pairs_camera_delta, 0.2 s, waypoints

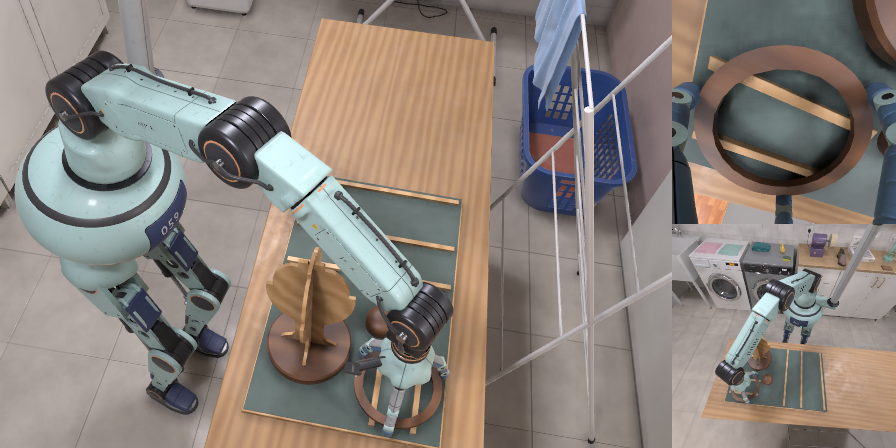R 107 276 1152, -4 58 81, 26 -78 57, 142, tips 0 -82 145, 71 41 145, -71 41 145. Base. Camera 1977, 5 -59 -81

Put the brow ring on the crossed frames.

grip=-7 thumb thumb_x=+0 thumb_y=-2 thumb_z=-1 index index_x=-4 index_y=-2 index_z=+3 middle middle_x=+5 middle_y=-3 middle_z=+3
